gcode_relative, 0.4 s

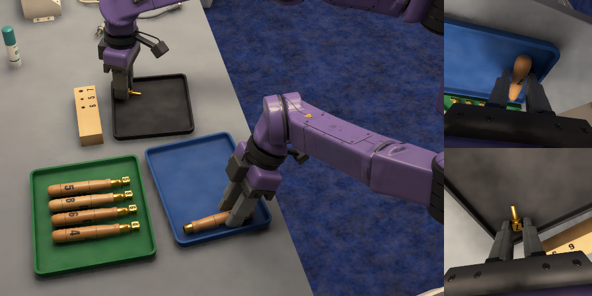R 588 -593 19, 5 -4 -100, 60 80 0, 20. L 532 -170 25, 44 -3 -90, 8 100 0, 29. Camera 901 636 976, -30 -68 -67, -91 41 -1

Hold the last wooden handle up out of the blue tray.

T1 G91 G1 X-0.1 Y-0.3 Z1.2 A0.0 B0.0 C0.0 S0.0
T2 G91 G1 X-0.5 Y-0.3 Z0.5 A0.0 B0.0 C0.0 S0.0
